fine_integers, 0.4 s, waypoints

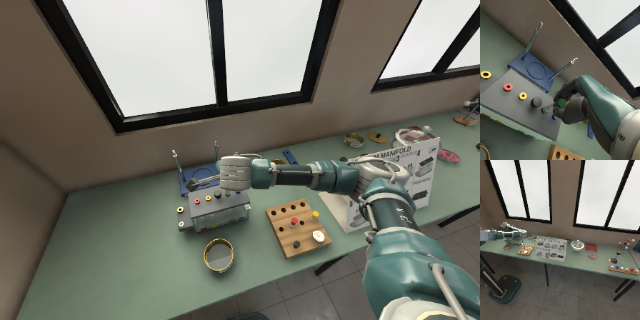R 502 -51 205, 7 -6 -100, 99 9 7, 7, tips 14 36 124, 23 58 125, 5 57 125, -10 43 56, -22 42 51. Base. Head -12 46. Camera 130 -20 702, 68 -14 -72, -21 -98 0
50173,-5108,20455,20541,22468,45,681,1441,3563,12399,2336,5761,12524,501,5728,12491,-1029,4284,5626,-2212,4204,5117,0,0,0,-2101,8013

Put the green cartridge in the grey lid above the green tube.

50165,-5174,19369,20603,22545,-43,0,1642,5652,11610,2115,4590,12060,512,4762,12064,-1021,4271,5578,-2175,4211,5125,0,0,-2,-2099,8012
